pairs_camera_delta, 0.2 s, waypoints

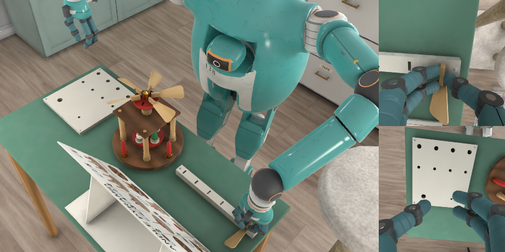R -333 -271 1200, -4 67 74, 82 45 -36, 28, tips 0 -23 145, 12 22 146, -12 22 146. L 159 266 1033, -6 59 81, 72 59 -38, 3, tips 0 10 146, 12 -10 147, -12 -10 147. Base. Camera 976, 4 -66 -75

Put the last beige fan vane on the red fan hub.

R: position x=+0 y=+0 z=+0 grip=+1 thumb thumb_x=+0 thumb_y=+0 thumb_z=+0 index index_x=+0 index_y=+0 index_z=+0 middle middle_x=+0 middle_y=+0 middle_z=+0 | L: position x=+0 y=+0 z=+0 grip=-3 thumb thumb_x=+0 thumb_y=-11 thumb_z=-6 index index_x=+0 index_y=+9 index_z=-4 middle middle_x=+0 middle_y=+8 middle_z=-4 | base forward=+0 left=+0 turn_left=+0.0
